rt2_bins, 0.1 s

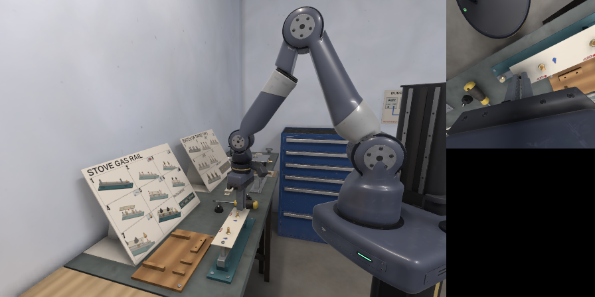R 324 -243 98, 1 -1 -100, 78 63 0, 7. Base. Camera 631 390 438, -36 -91 -20, -93 37 -2

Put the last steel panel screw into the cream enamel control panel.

0 128 128 128 129 128 85 254 128 128 128
